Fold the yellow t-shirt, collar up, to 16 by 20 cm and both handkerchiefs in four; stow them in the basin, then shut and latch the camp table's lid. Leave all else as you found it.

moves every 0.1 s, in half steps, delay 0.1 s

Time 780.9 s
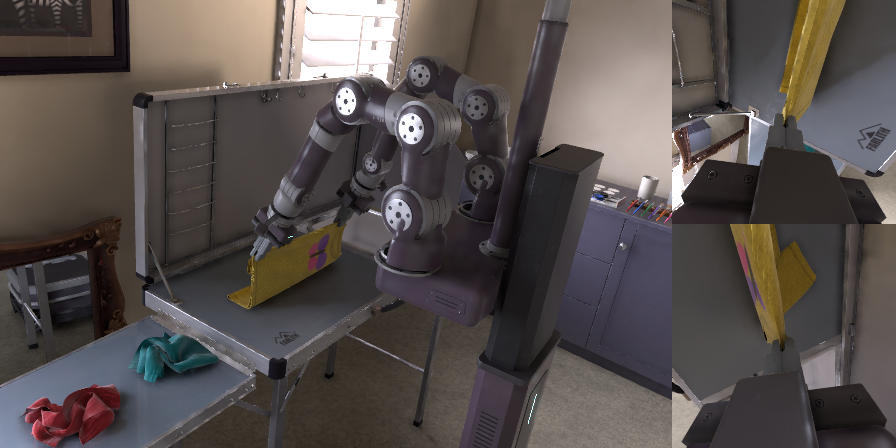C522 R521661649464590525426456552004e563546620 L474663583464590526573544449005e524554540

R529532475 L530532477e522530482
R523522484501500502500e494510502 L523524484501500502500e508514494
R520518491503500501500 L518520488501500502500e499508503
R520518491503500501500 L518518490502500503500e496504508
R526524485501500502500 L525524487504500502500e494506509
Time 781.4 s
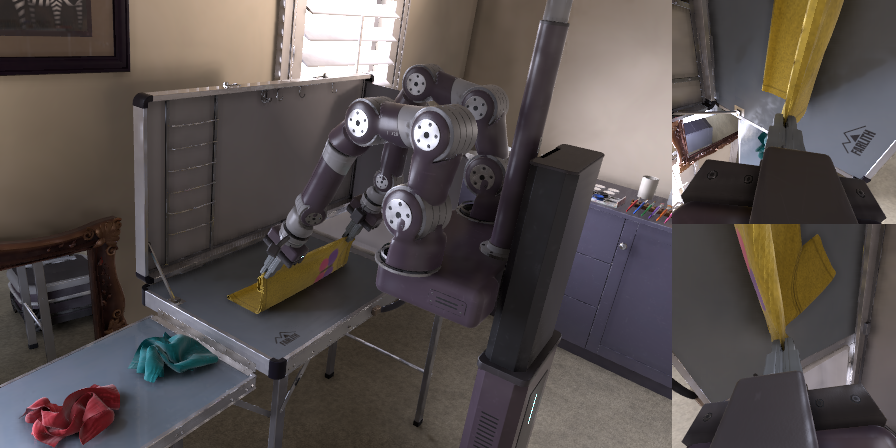C522 R528669645463589527427454551004e562551622 L480671577462589526573546449005e527559538

R531532478502500503500 L532532483504500502500e495512511
R535534473502500503500 L534536479e495518511
R535534473502500503500 L536536478502502503500e495520513
R536536475502500503500 L537536477502502503500
R536534475502500503500 L539534478502500503500e495522518
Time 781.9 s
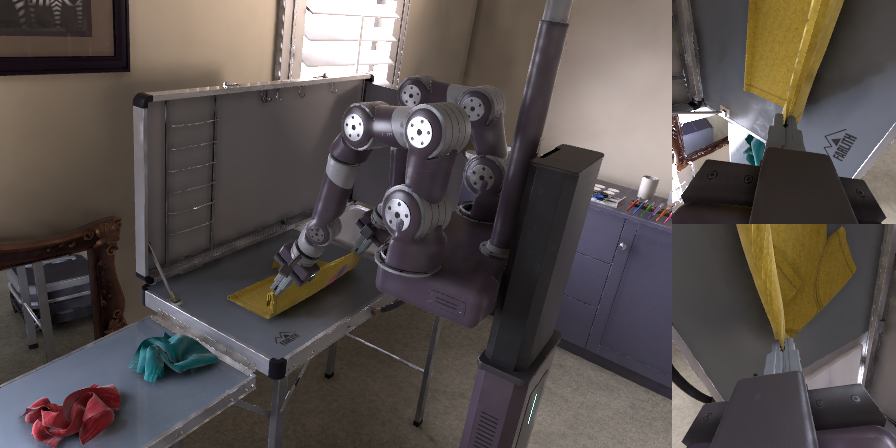C522 R536678639460587528429451550004e560561623 L489680572460587528571549449005e526564541

R538532474 L540534477e493522525
R540532473 L539532476
R540532473 L539532476
R538528471 L541530474e498528526
R532524476 L535526476
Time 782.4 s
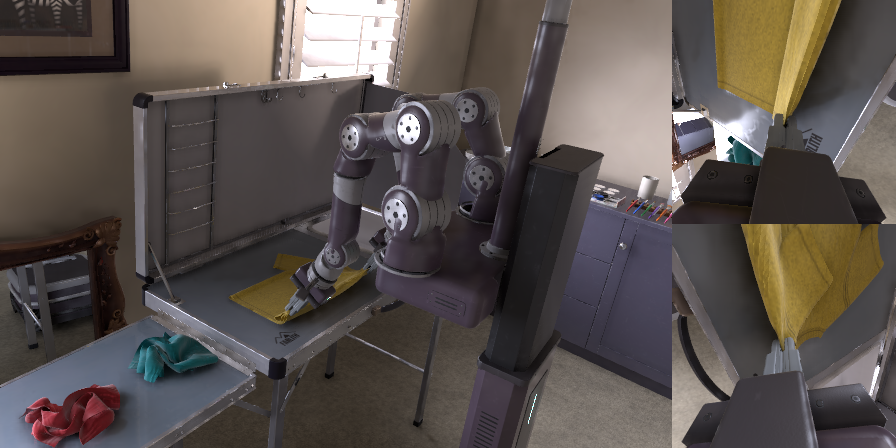C522 R546688632459587529429450550004e559572624 L499689566459587528571550450005e525571546

R526518482 L526520482e501522519
R516510489e499512503 L515510490e502514513
L507502495
L502500499500500500500
hold
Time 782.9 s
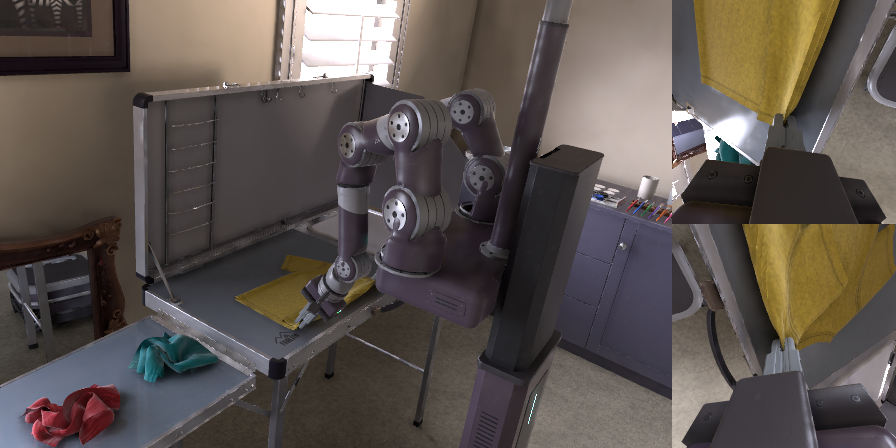C522 R551691629459587529429450550004e558576624 L503693562459587528571550450005e525574549

hold
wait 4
R502498499501500502515 L502498499501500502514
hold
hold
hold
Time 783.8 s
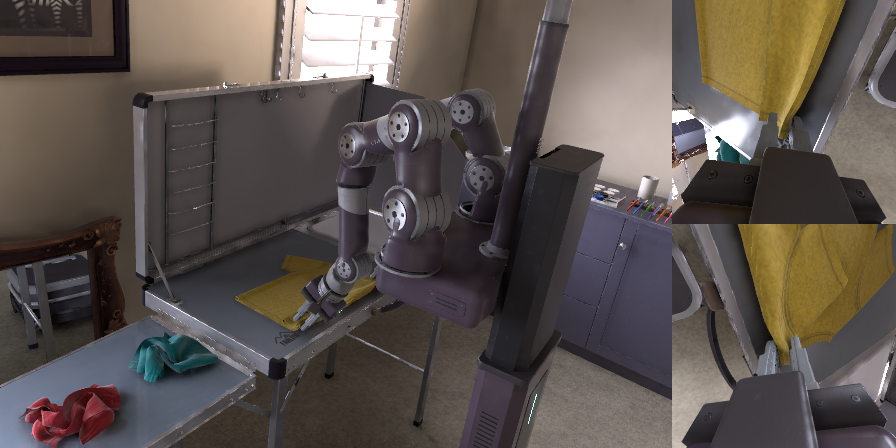C522 R551691629459586529429450550019e558576624 L503693562458586528570551450019e525574549

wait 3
R505484497497500495503 L505484494497500495504
R509468492494500492509 L509468492494500492510
R510452490492500488500 L510452490492500488500
R508444494490500485503 L508444490490500482503e533432438
R500442500486500480500 L497440495489502476500
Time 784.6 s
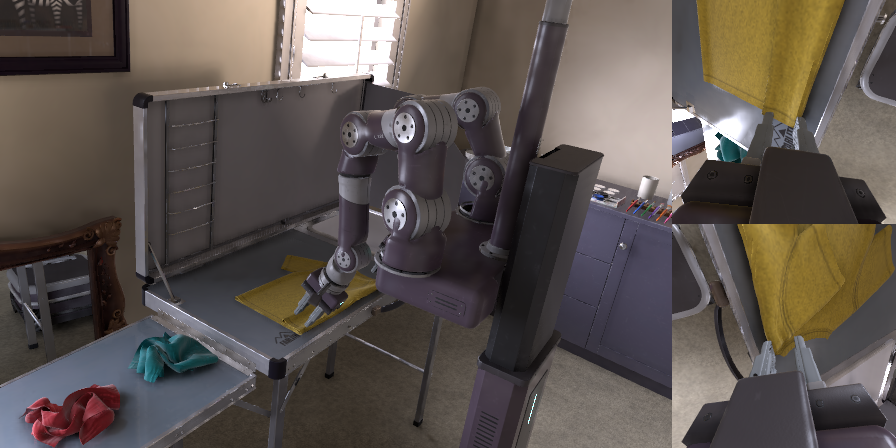C522 R552684628465590525426457552031e561562622 L505685561464590524574543448032e528562542

R493440505484500477503 L489436498486502476503
R484444511483500475500 L481438501484500477500
R480448516484500477503 L476444507484500477503
R481458515488500482500 L477456509486500480500
R488474511492500488500 L485474506491500487500
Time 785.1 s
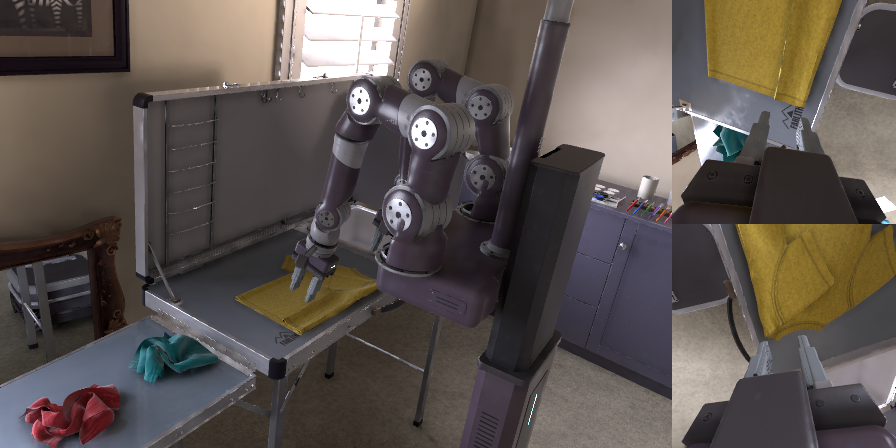C522 R549669630484598512420480556037e566543619 L501669562484598512580520443038e522544542

R490482507494500492500 L488484504494500492500
R493484505493500493500 L491484501495500493500
R493484505493500493500 L489482502495500493500
R490484507495500493500 L489482505495500493500
R492486506495500493500 L492488503494500495500
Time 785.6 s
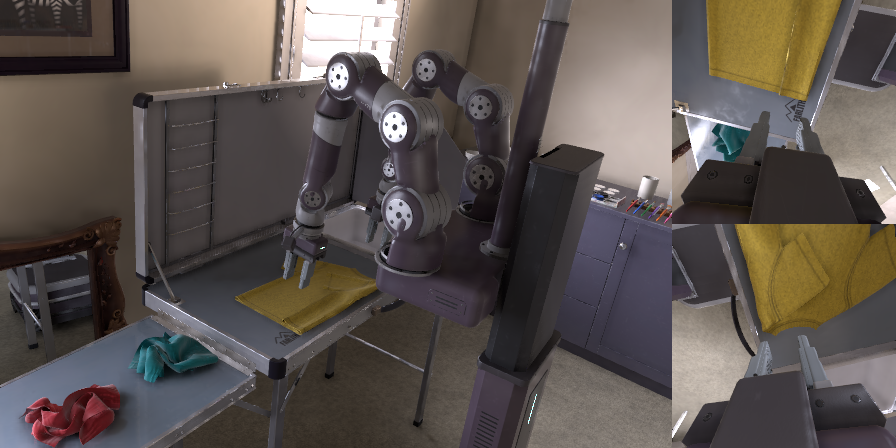C522 R547664632492599506419490557037e566540619 L497664563492599507581510442038e512538548

R495492503 L497496499495498496500
R500496500 L501500497
hold
L504498495
L502498496499502498500
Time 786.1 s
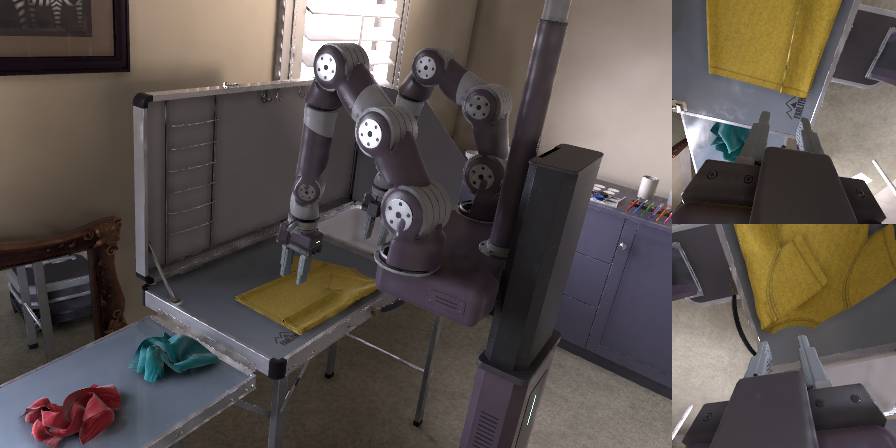C522 R546662633494600504418493557037e567539619 L497663563495600504582507443038e509537551

L502500499
L503500498
hold
L503498498
hold
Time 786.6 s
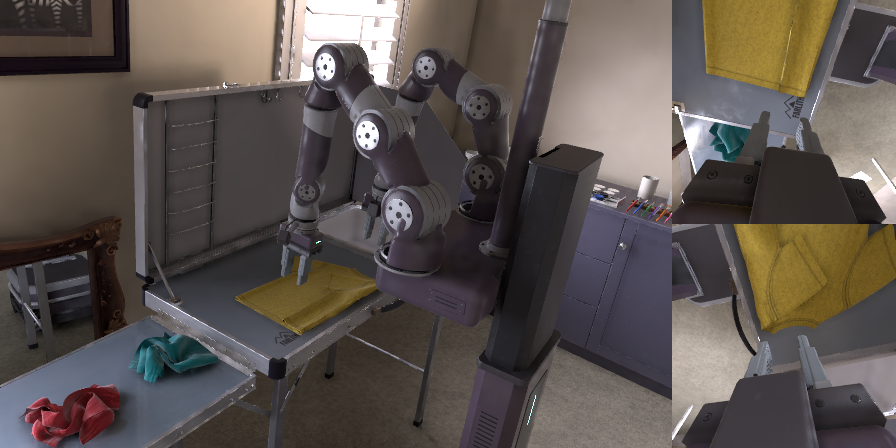C522 R546663633494600504418493557037e566539619 L497663563496600504581506442038e509537551

L503500498499498498500
L503500498
Le505502497
L504498499e507502495
Le507502495
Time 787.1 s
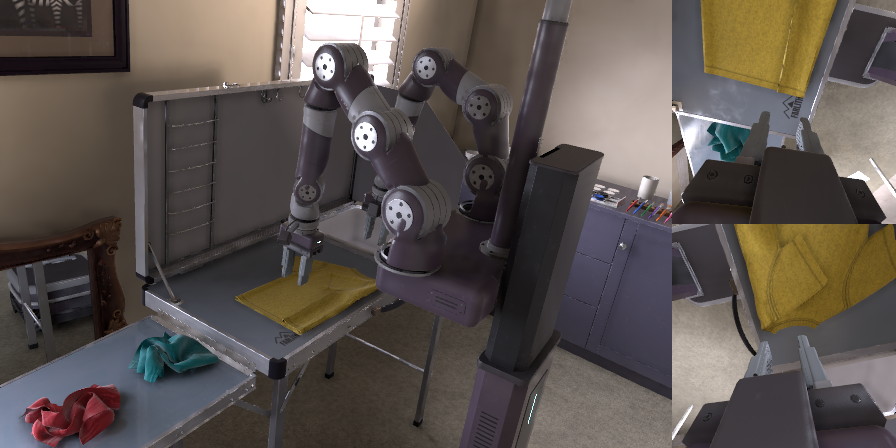C522 R546663633494600504418493557037e567539619 L497663563496600504582505443038e509537551

R502498499500500500503 L503498498499502498503
R492490506497500495500 L491490504495502493500
R479482515493500490500e488496508 L482480512492500488500e500498493
R469478522493500490500 L471472522491500487500
R466478521e494500502 L465468517486500490503e519500485
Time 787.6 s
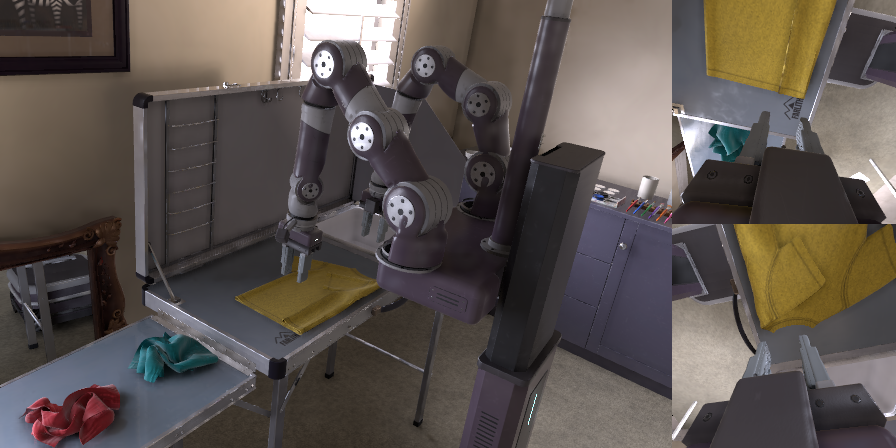C522 R543660635499600501418499558040e564539620 L496661565501600506581502442038e507535551

R460476523 L458470517
R457480522e493508500 L461480522e520516494
R449480525 L459480528e522518497
R446486527500500500500 L451482534e524528496
R441486531 L437476543e520532501
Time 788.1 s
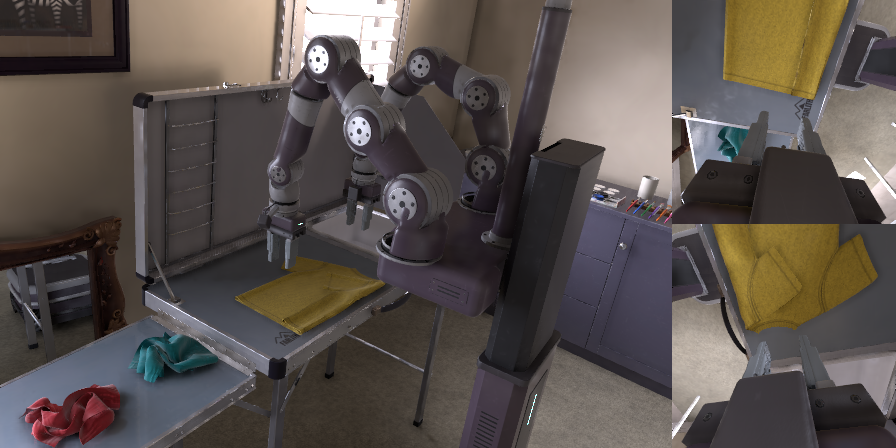C522 R530655642500600500418501557040e561540621 L488656569505600504581498442041e505533550

R438490530 L418474557e511542505
R440494526 L401472568e504550509
R451496521 L388472577e499556513
R469496514 L383472581e497560514
R487498506 L381472582e496562515
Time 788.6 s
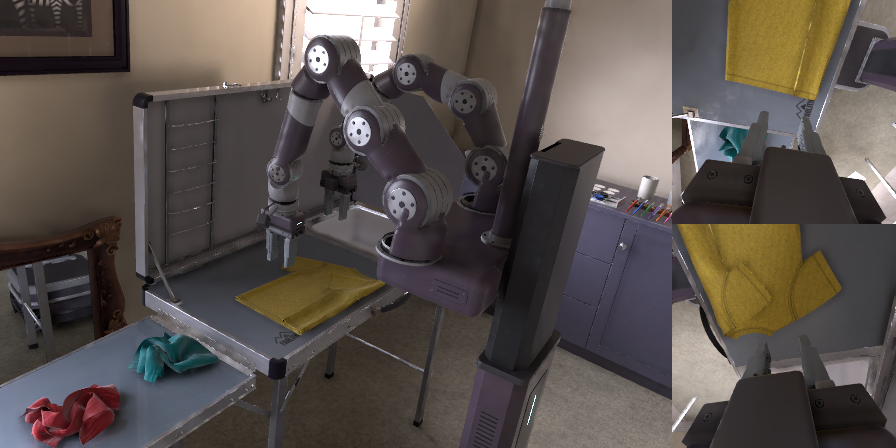C522 R515653649501600499418501558040e555546624 L488656569505600505581499442041e505533550

Le496562515
R503498498 Le496562515
Le496562515
R500500500 L502498499500500500500
R500500500
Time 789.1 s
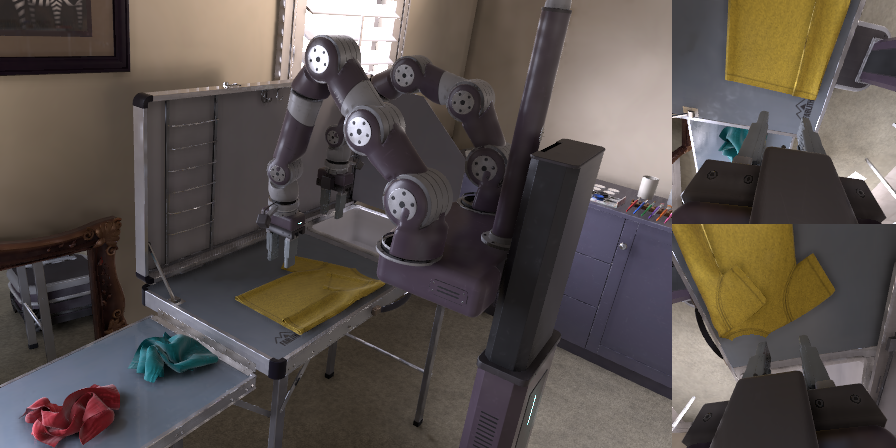C522 R514653650500600500418500558040e555546624 L488656569505600505581499442041e505533550

R502498499
hold
hold
L500500500
L496500505501500502500
L492500513505500504500
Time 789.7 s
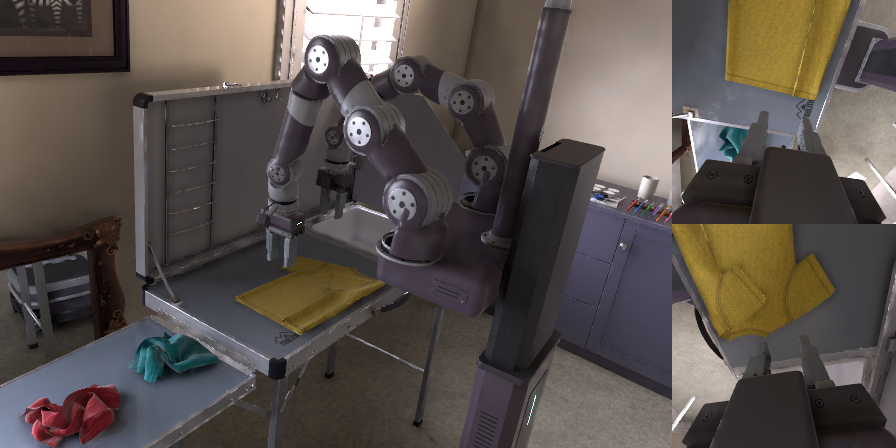C522 R514653650500600500418500558040e555546624 L488656570505600505581499442041e505534550

L483500521509500506500
L474500530511500509500
L464500537513500513500
L453500542514500517500
L443500541514500520500
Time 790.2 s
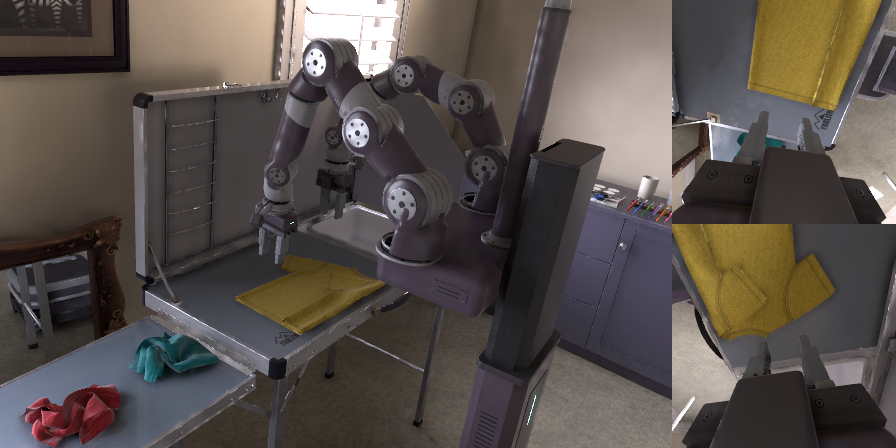C522 R514653650500600500418500558040e555546624 L480657579495599516581513442041e503536552

L435498540511500524500
L431496533508498526500
L427496528504496527500
L425496518499494527500
L429498505494492526500
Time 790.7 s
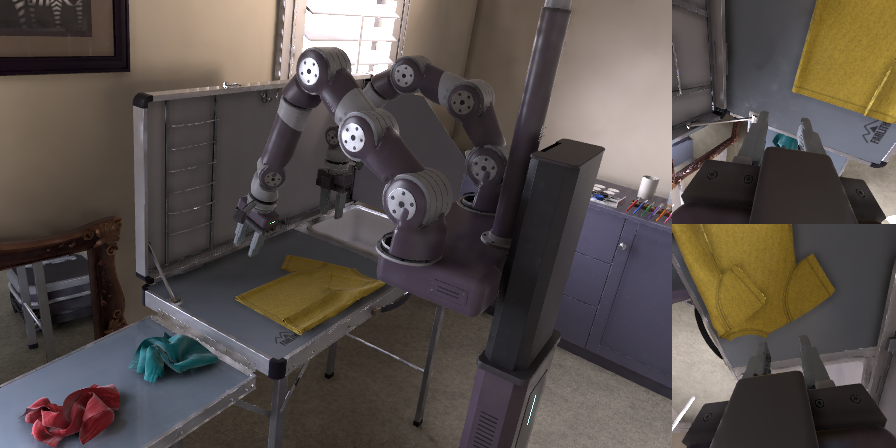C522 R514653650500600500418500558040e555546624 L461658588474594521577534445041e500541555

L439502496488492521500
L452506487480492514500
L466512479478490508500e497530509
Re497502502 L484516477480492499500e495528513
L501520480480494492500
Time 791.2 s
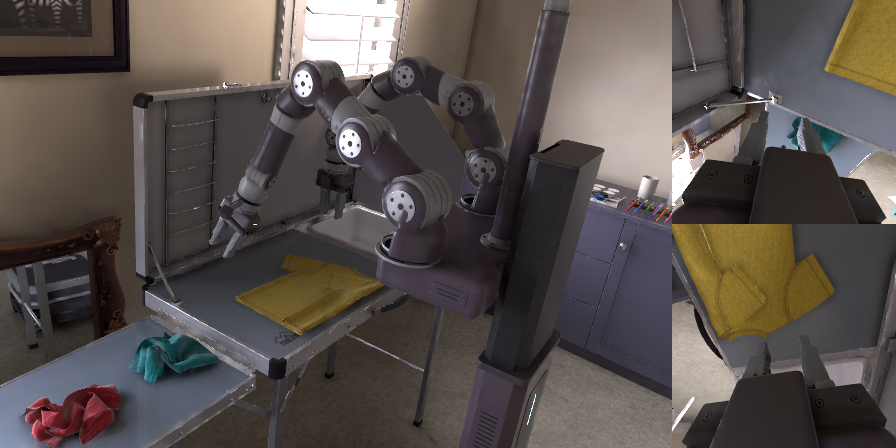C522 R514653650500600500418500558040e555546624 L449661585462592505577534446041e498548558

L515522487483496485500
L529528492486498480500
L536524499491500477500
L542524508496502473500
L543520517501504473500
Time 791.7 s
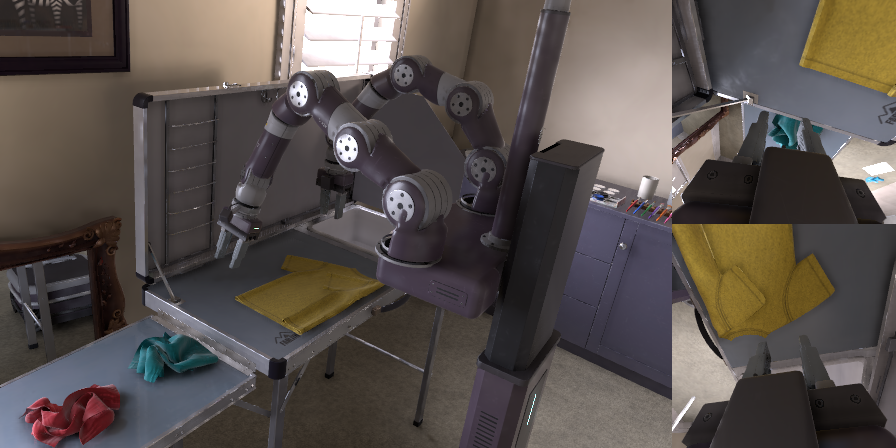C522 R514653650500600500418500558040e555546624 L455668584479598494581514443041e497554561

L541516520505506475500
L538510523507506478500
L532508522509504482500
L525506519509504484500
L518502512505504489500
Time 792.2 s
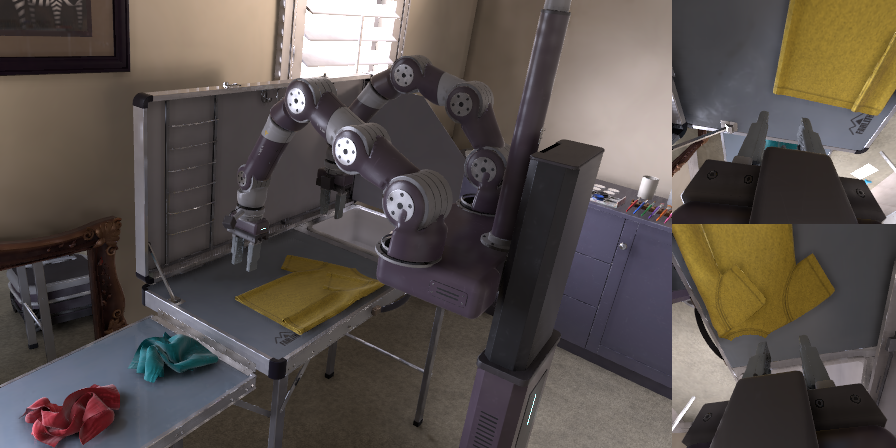C522 R514653650500600500418500558040e555546624 L464671590498600498580501440041e496557563

L509498506504502495500
hold
L502498499
hold
hold
R491510501 L502504499
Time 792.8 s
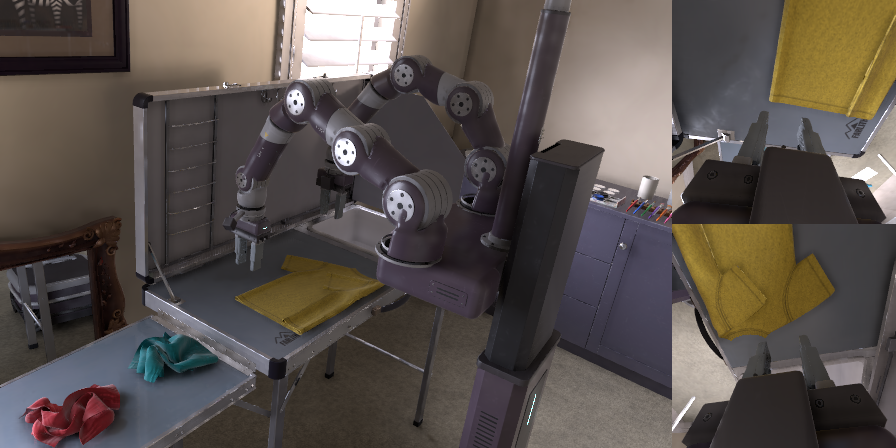C522 R514653650500600500418500558040e555546624 L465671591500600500579500439041e496557563

R479524505 L502508499500500500497
R467538508500502500500 L500514500
R461546510500502500497 L500518500
R458548509 L500518500
R455550509501502502500 L500518500
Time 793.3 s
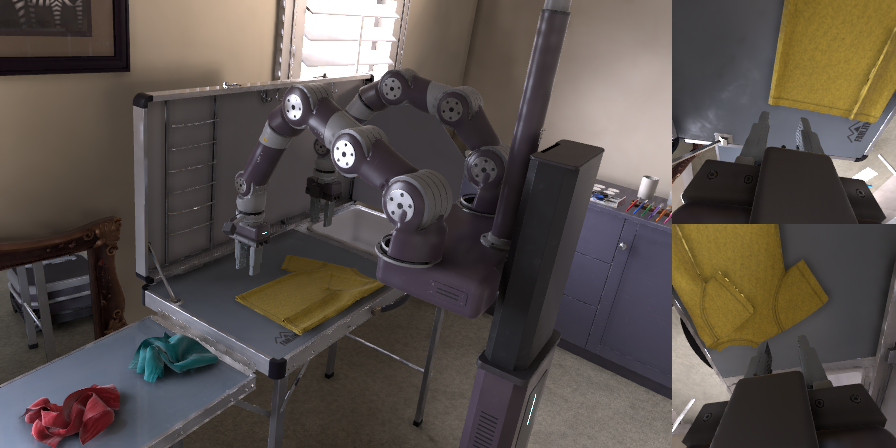C522 R505663652501600499419501558037e547558627 L465675591500600500579500439038e495561564

R457550508 L502518499
R456550511501502502500 L502518499
R455548512502502503500 L500518500
R456548511502502503500 L500518500
R466540507501502502500 L502514499501498502500
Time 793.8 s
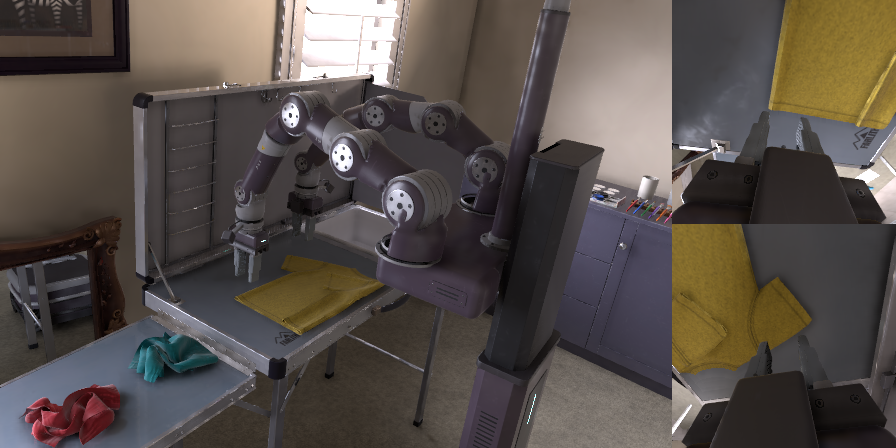C522 R492677655501600500420501560037e539577629 L465681591500600500579499439038e493565565

R475528505 L502510499
R487516502 L502504499500500500500
R497504499 L502500499
hold
hold
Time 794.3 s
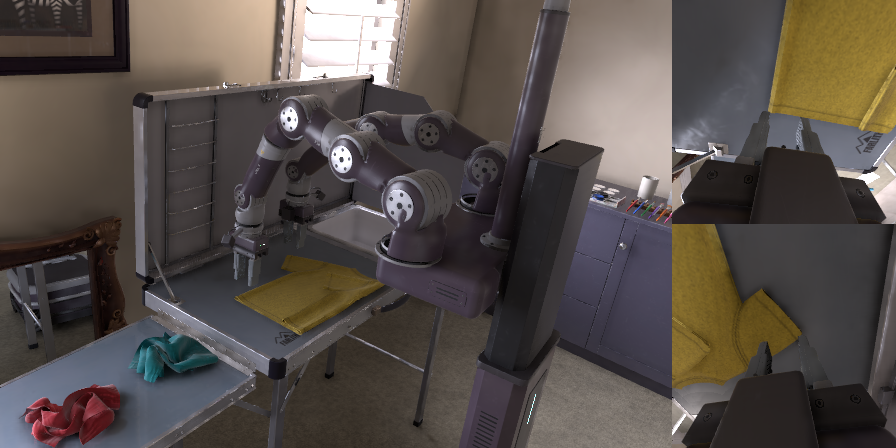C522 R489681656501600500420501560037e538584629 L465683591500600500580500440038e493567565

R503506501 L502506499500500500497
R503516501 L503516501500500500495
R503526501 L501526502
R503530501501502502500 L501534502
R504534499 L504536502
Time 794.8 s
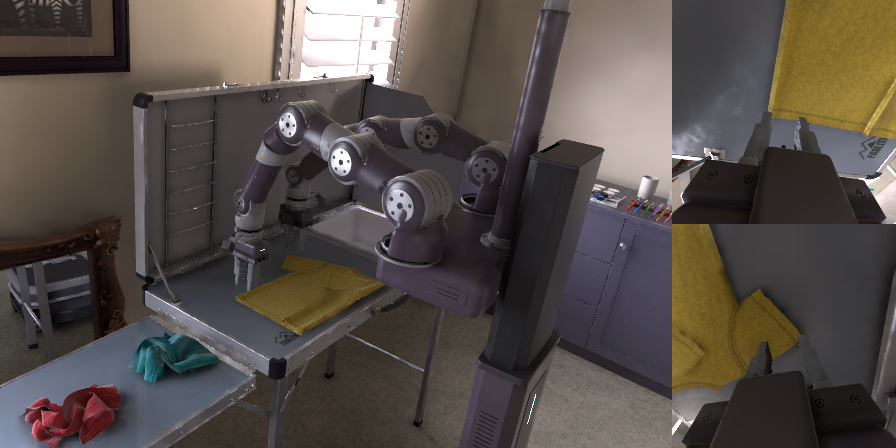C522 R489687657500600500420500561037e538588630 L465688592500600500580499440033e492572566

R504534499 L504534502501500502497
R504528499 L504528502
R504518499 L501522502
R504510499 L502510499
L502502499
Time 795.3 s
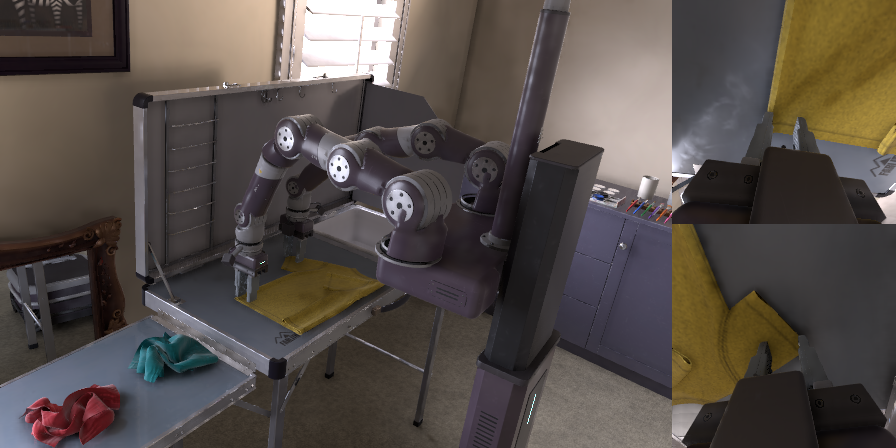C522 R489694657500600500421500561037e538595630 L465696592500600500580500440030e492578567

hold
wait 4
R502500499 L502500499
R502504499 L502504499
R502506499498500501497 L502504499
R503504498 L502504499
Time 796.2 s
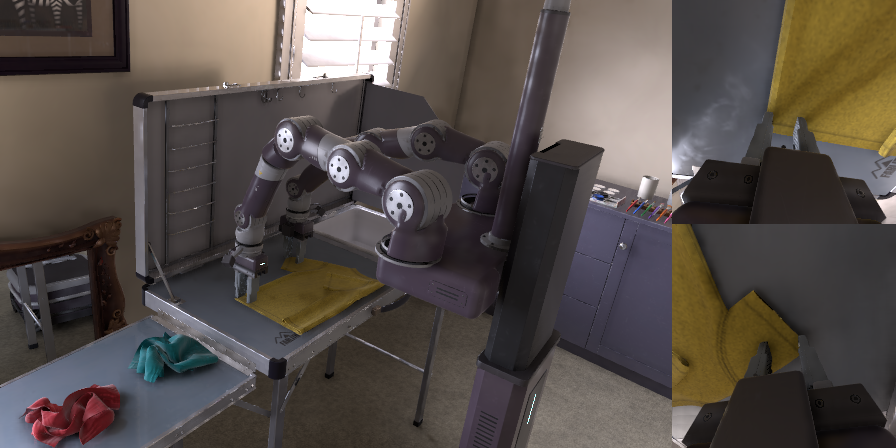C522 R489695657500600500421500561037e538596630 L465696593500600500580500440030e492579567

R503506498 L502504499
L502504499
R503504498 L502506499
hold
hold
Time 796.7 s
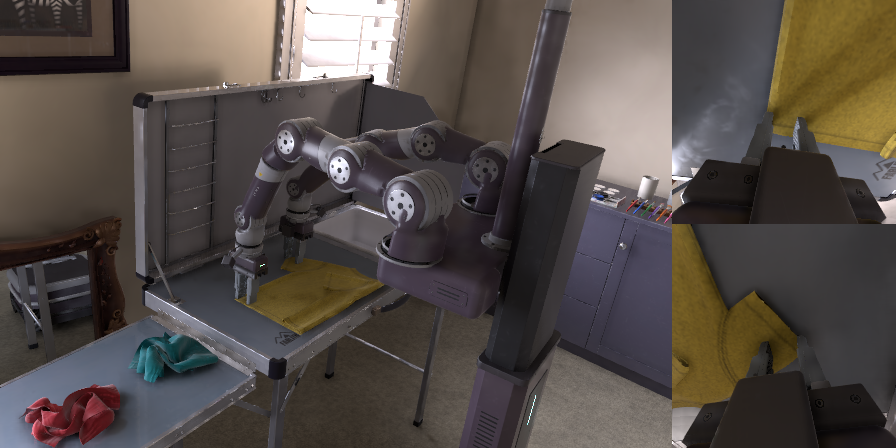C522 R489695657499600500421500561034e538596630 L465697593500600500580500440030e492580567

R505504497500500500494 L503504498500500500493
R507506495 L505504497
R508506494500500500490 L507504495500500500496
R510504493499500498494 L508504494
R510504493499500498497 L508504494500500500494
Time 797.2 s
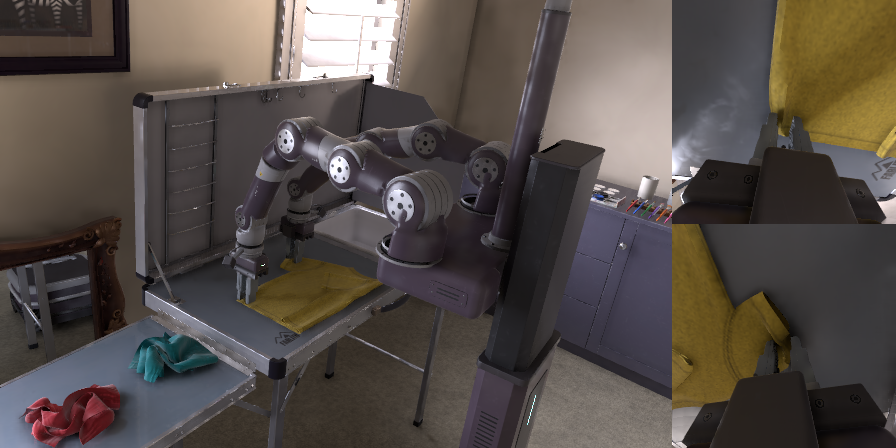C522 R490695656499600500421499561022e538595630 L466697592499600500580501440019e492579567

R510504493
R510506493502500499491 L507504495500502500496
R510504493 L508504494
R510504493499500498497 L508504494499500498497
R508506494
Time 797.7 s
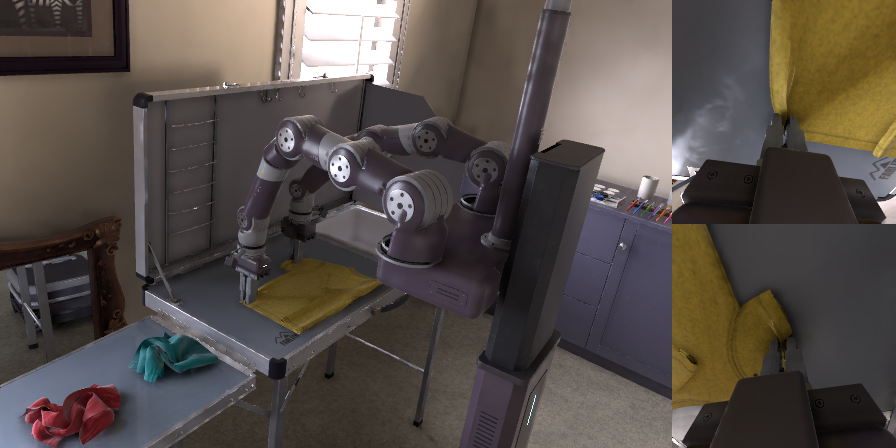C522 R491695655499600500421499561005e538593630 L467697591499600500580501439003e492578567

R508506494 L505504494
R512506492 L507504493
hold
L505504497
hold
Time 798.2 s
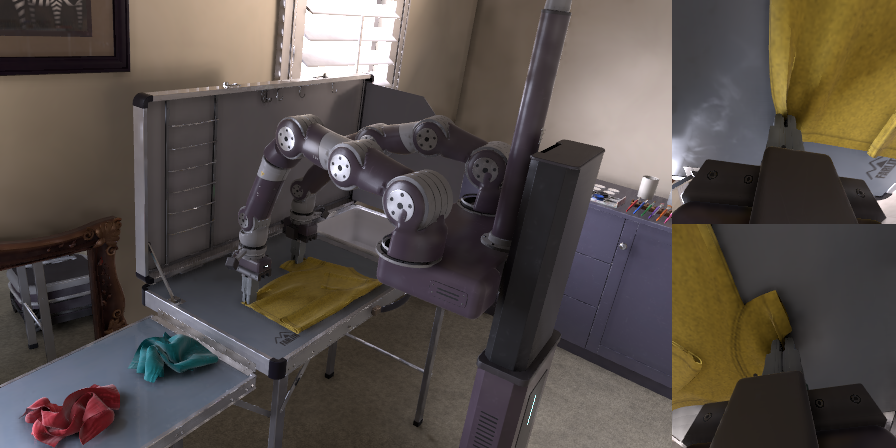C522 R492695655499600500421499561005e538592630 L468697591500600500580500440003e492578567

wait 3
R507492495500500500500 L503500498503500501500
R508480494501500502500 L505496497
R510464493502498503500 L507490495502500503500
R515454490502498503500 L505486497503500505500
R516452489503500505500 L505484494505500504500
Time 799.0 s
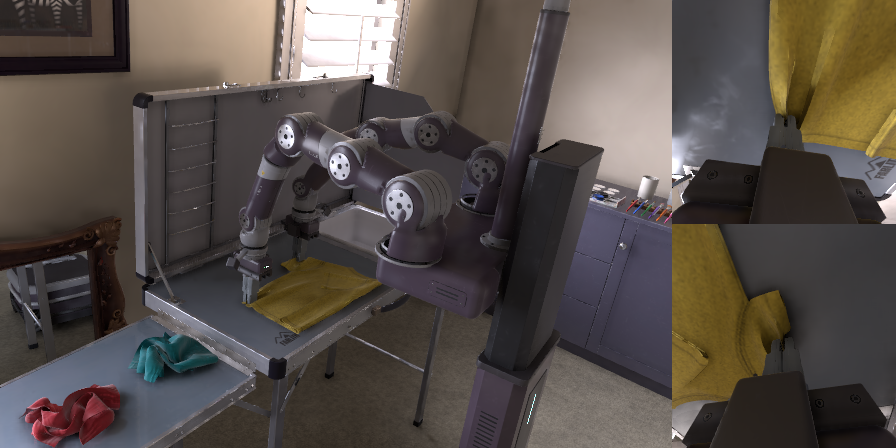C522 R494690654498600501420497560004e539582629 L468696591498600502580503440003e492575567

R519458485503500505500 L505484494506500505500
R522460482503500505500 L507486495506500505500
R527462479503500508500 L507488495505500507500
R530466477503500508500 L510490493506500508500
R535470476503500508500 L510490493507500507500
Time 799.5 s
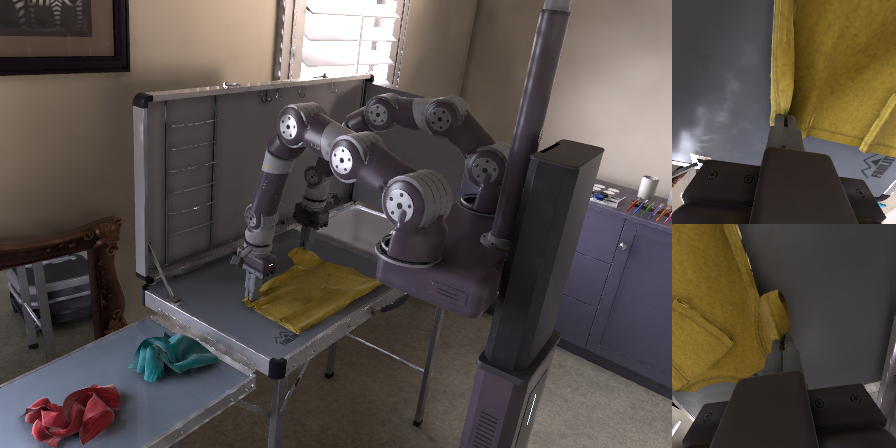C522 R499679649491599505421490560004e544567625 L470692589493599507579510440003e493570566

R536476475503500508500 L511490495507500507500
R537480472506500508500 L510492493506500508500
R537482472506500508500 L508494490506500508500
R538484471504500509500 L508494490506500508500
R538490471504500509500 L512496492507500507500
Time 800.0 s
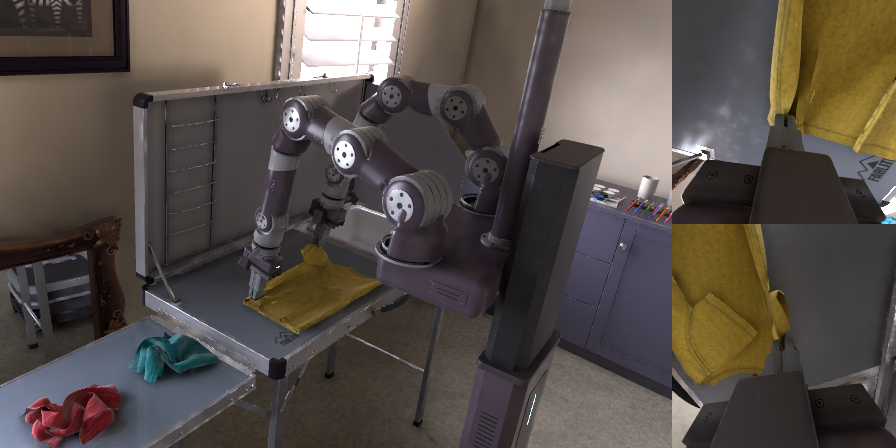C522 R509673642482598509422480560004e550556621 L472690587486598513578520441003e494566566

R540494473503500508500 L513498494507500507500
R538498471503500508500 L512498492507500507500
R539502468504500509500 L510500490507500507500
R540506470504500509500 L510500490508500509500
R540506470504498509500 L512500492508500509500
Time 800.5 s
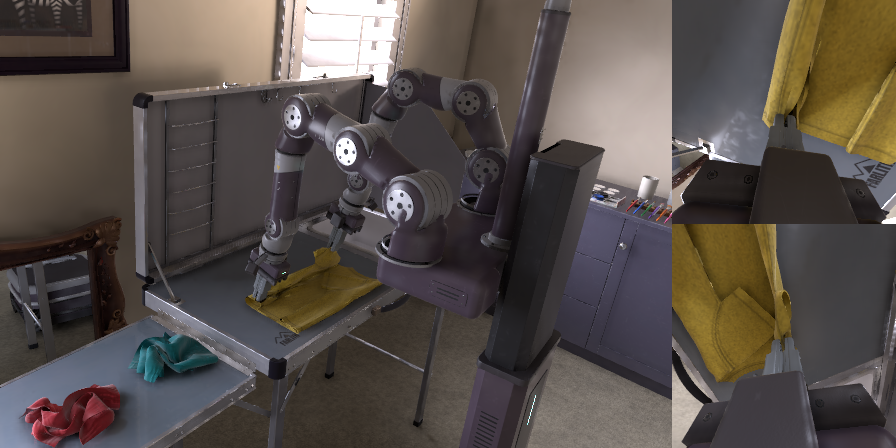C522 R519673634474596513424471559004e554553617 L475690585479596520577529443003e494566565

R538508471502498511500 L512502492508500509500
R537514472502500511500 L510502493508500509500
R535522473505500511500 L510504493506500508500
R533526475505500511500 L510506493506500508500
R530528477502500511500 L508508494508500509500
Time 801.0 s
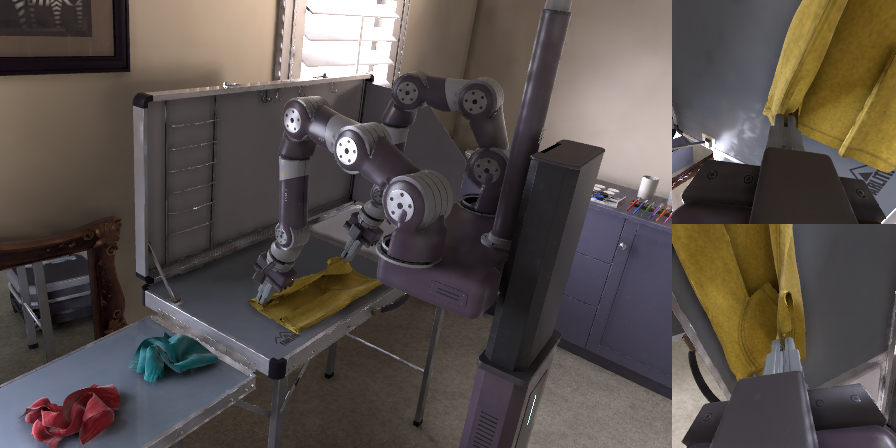C522 R529678627465592517427462557004e555557615 L477691584472592527574539445003e495568566

R525532480501500509500 L507508493507500507500
R520538484503500508500 L505508494506500505500
R517540486502500506500 L505510497503500505500
R513534491501500504500 L505510497502500503500
R508526494 L503506498
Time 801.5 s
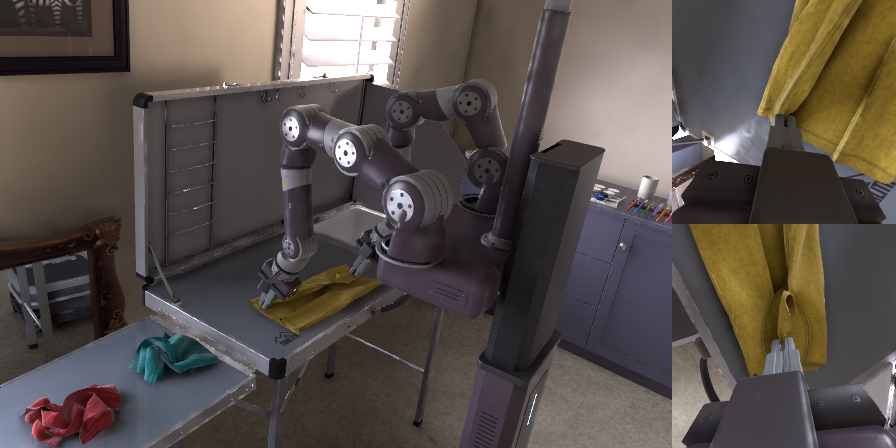C522 R534688623458589518430456556004e553569615 L479694583467589532572546447003e494573567

R505514497501500502500 L502502499501500502500
hold
hold
Le513502484
Le513502484
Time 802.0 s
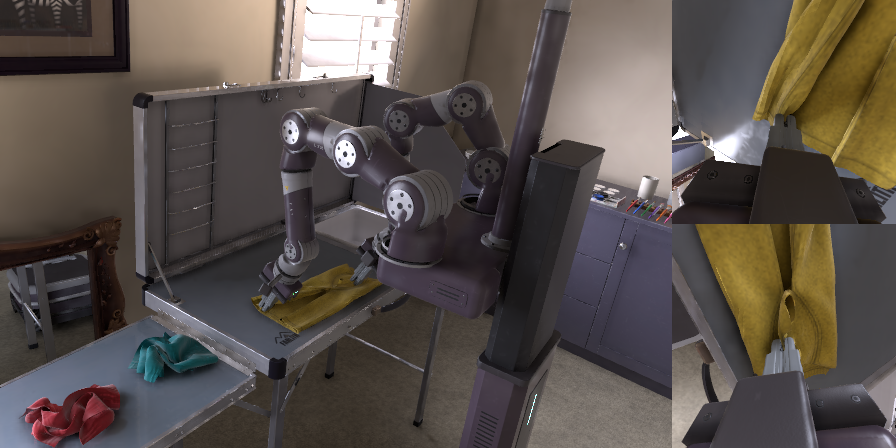C522 R535691622457588519431455556004e553571615 L479694582466588532571547448003e494574567

Le513502484
L502500499
L500500500
hold
hold
R502500499500500500516 L502500499
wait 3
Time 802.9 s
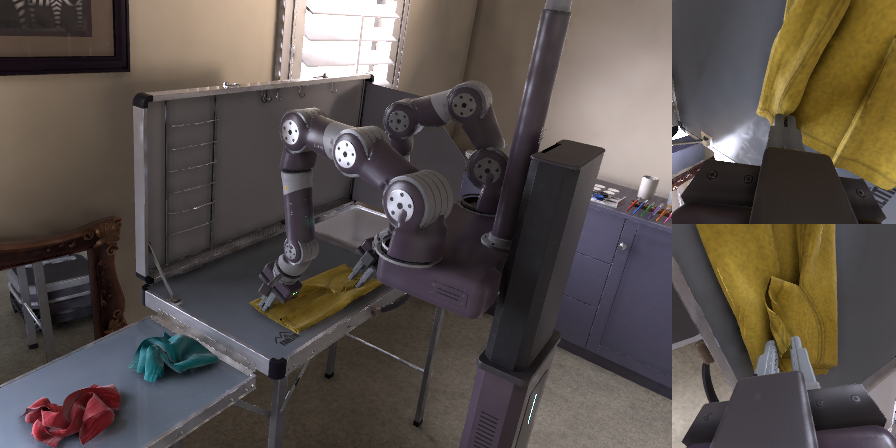C522 R535691622457589519431455556020e553572615 L479694583466588532571547448003e494574567

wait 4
R509486496499500498503
R518470490498500494508
R519456489497500492500
R516448491496500491503
R505442497493500483500
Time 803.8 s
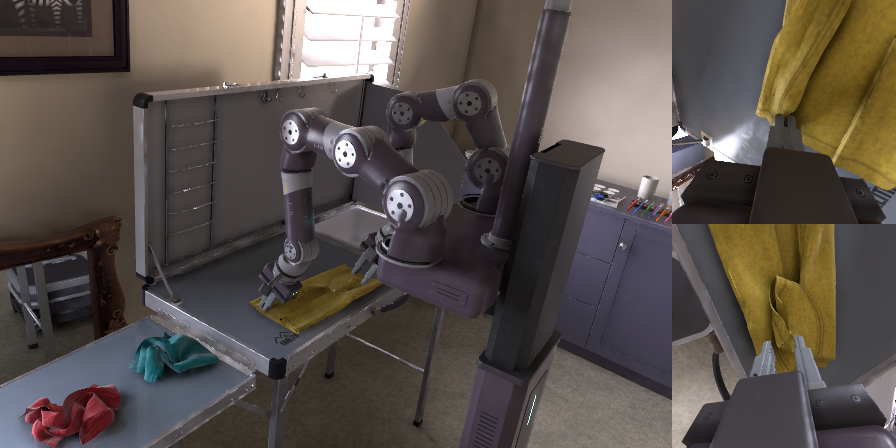C522 R538684621461591517429459557031e555561614 L479694582466588532571547448003e494574567

R492440503490500475503
R485440506488500472500
R478438510488500472503
R474442511488500472500e501446502 Le502502499
R471446510487500475500
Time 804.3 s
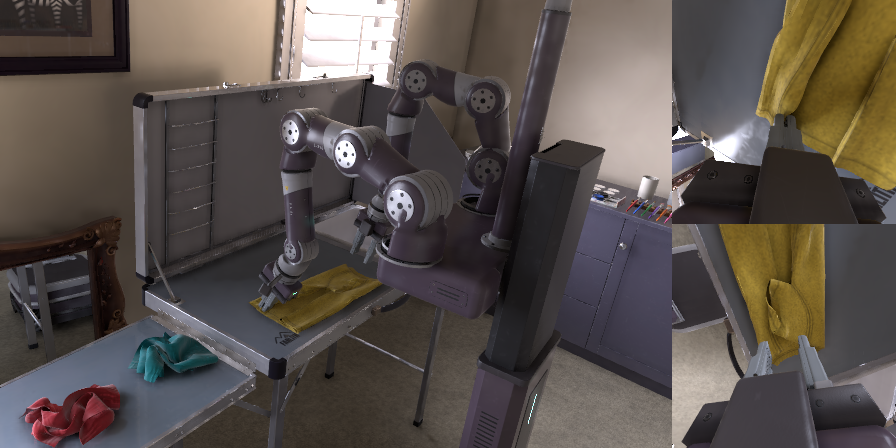C522 R535668622482598508422481560037e559542612 L479694582466588532571547448003e494574567

R466456514491500480500
R461462517495500486504
R454464517496500491500
R449470518497500492500
R454478517498500494500
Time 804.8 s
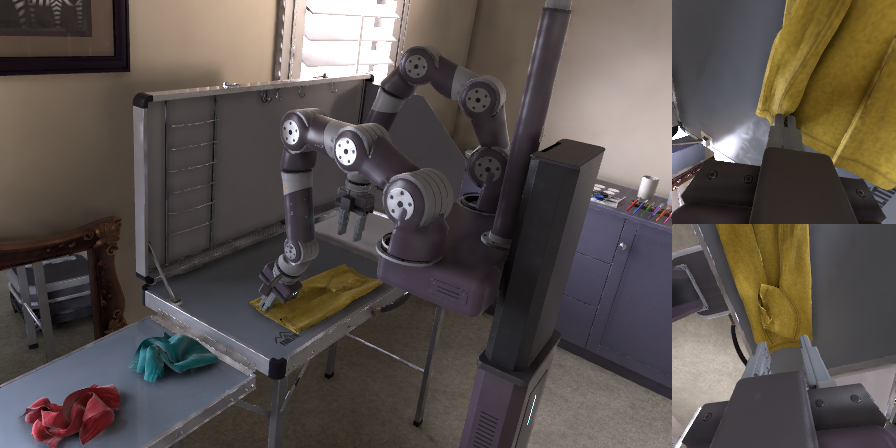C522 R524656626497600501420497560041e556539613 L479694582466588532571547448003e494574567

R464486515498500497500
R481492508499500498500
R496496501
hold
hold
